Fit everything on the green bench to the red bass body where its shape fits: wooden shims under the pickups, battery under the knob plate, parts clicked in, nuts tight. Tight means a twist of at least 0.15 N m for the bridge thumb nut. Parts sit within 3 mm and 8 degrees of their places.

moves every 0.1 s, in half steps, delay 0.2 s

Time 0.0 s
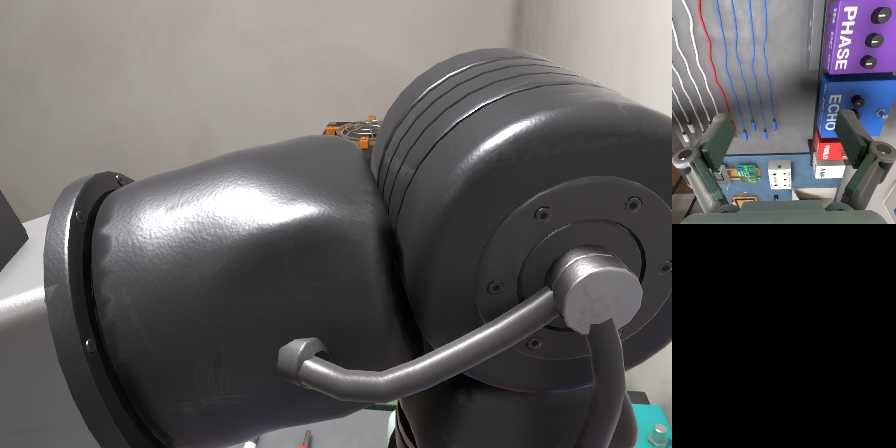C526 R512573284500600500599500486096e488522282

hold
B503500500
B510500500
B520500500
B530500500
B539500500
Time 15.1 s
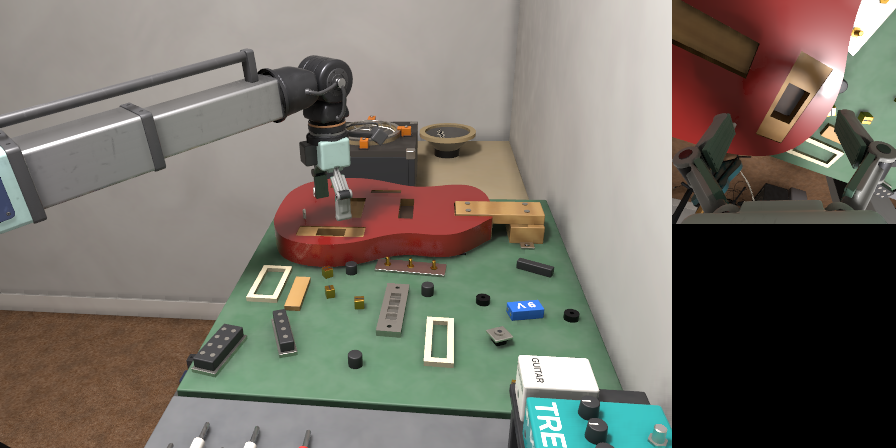C526 R492608487500600500530500405096e472553472

R484504464500552500500
R483504461500552500500
R480506453500548500500
R471510434500536500500
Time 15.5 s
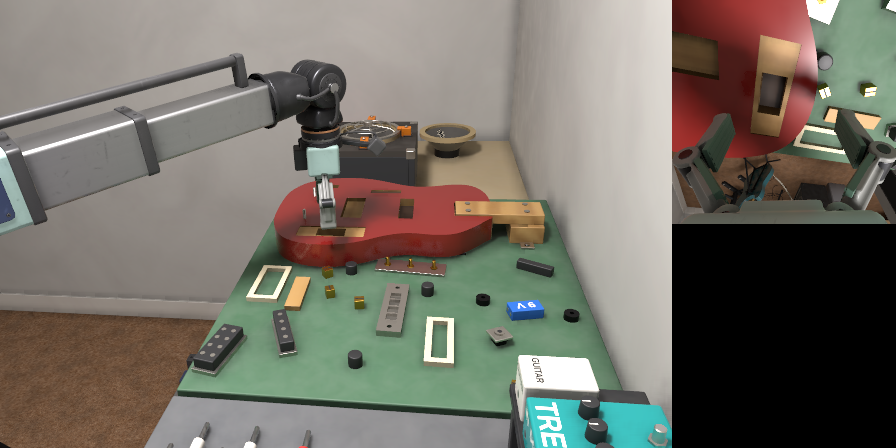C526 R489609481500600500502500400096e469554466

R464516412500522500500
R455526393
R451536387
R457548398
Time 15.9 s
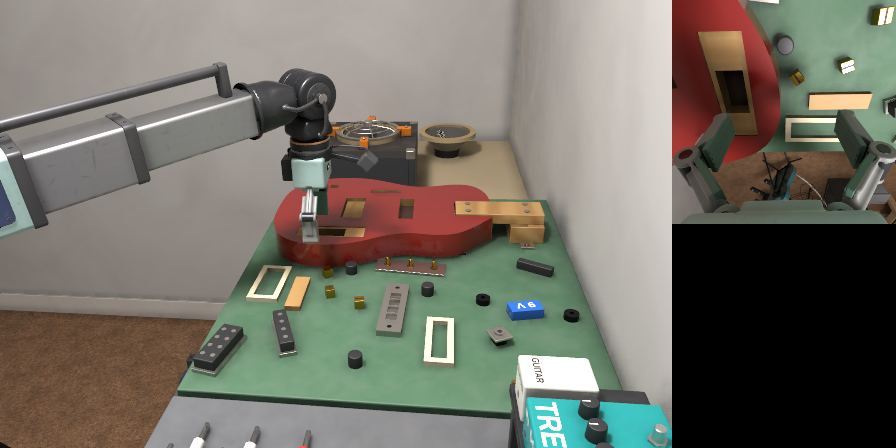C526 R484611469501600500486500401096e464556454

R466554422
R480550453
R490542478
R497530492
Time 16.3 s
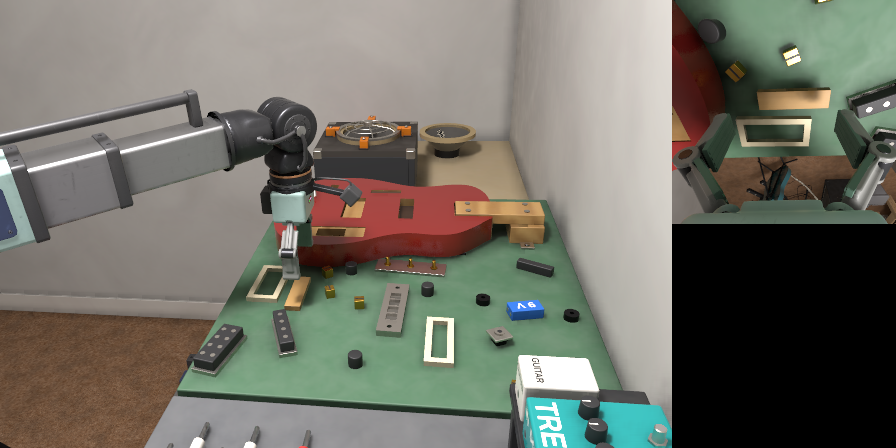C526 R478619455501600500486500401096e457563441

R499518497
R500510500
hold
R500502500
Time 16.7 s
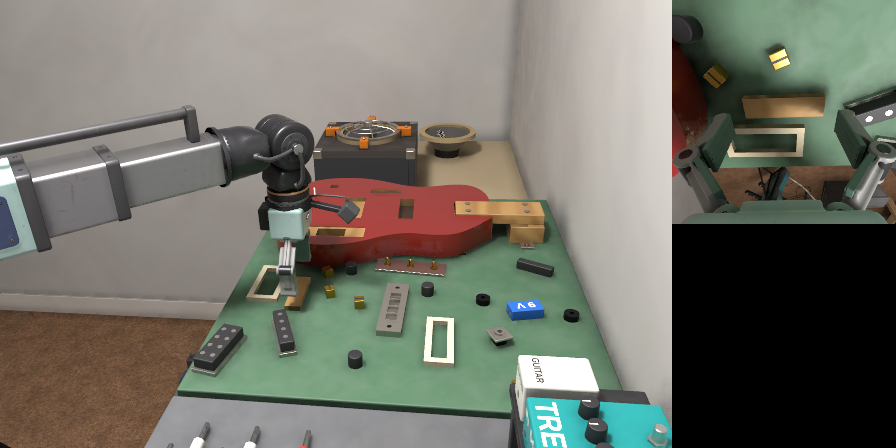C526 R478623454500600500486500401096e456566441

hold
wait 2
R498512499499502502500
R497522501
R497530501
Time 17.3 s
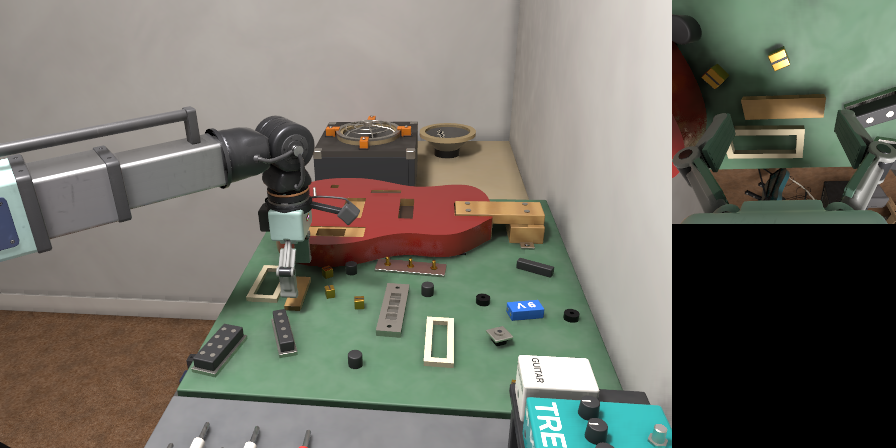C526 R478623454500600500486500401096e457566441

R499530502
R500524500
R500518500
hold
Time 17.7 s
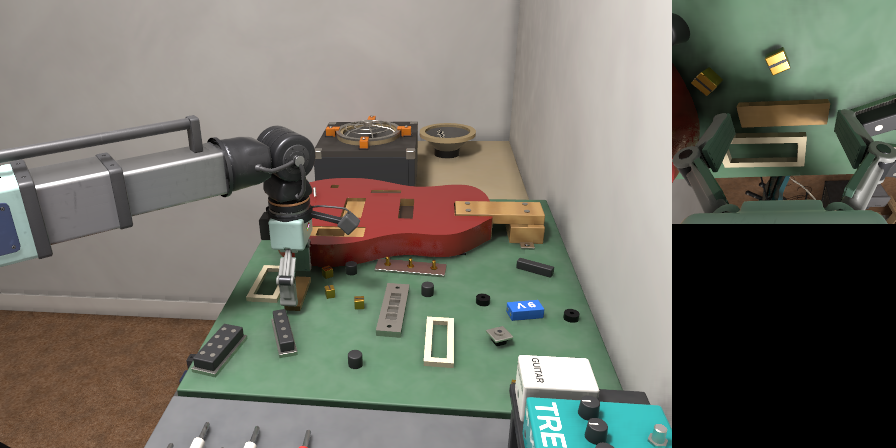C526 R478628454500600500485500401096e457570441

R500506500
hold
R500500500500500500460
R500500500500500500460
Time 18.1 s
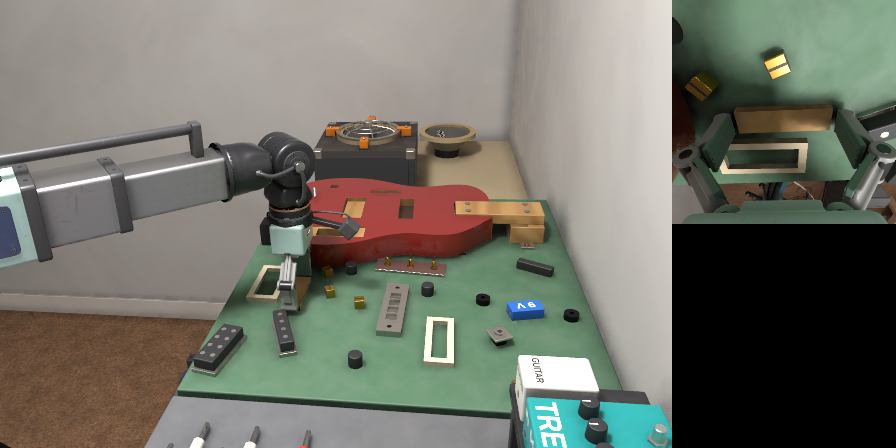C526 R478629454500600500485500401096e457571441

R500500500500500500460
hold
R500500500500500500490
R500500500500500500490
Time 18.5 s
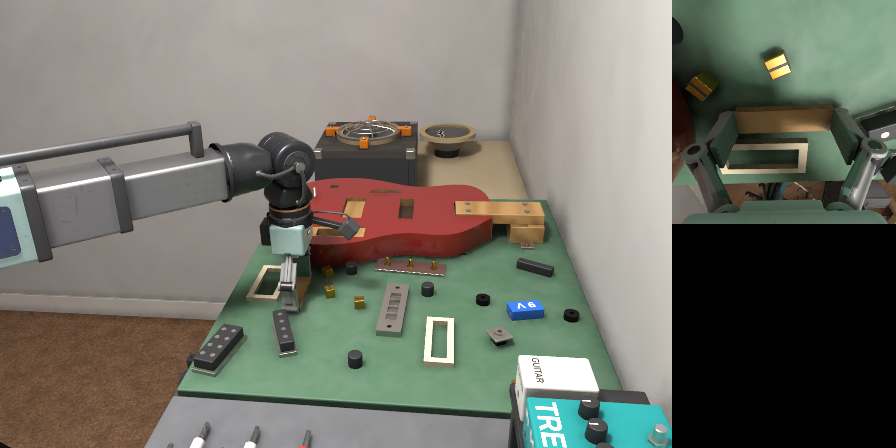C526 R478629454500600500485500401088e457571441

R500494500500500500490
R500482500
R505458504
R512428512
R527408528
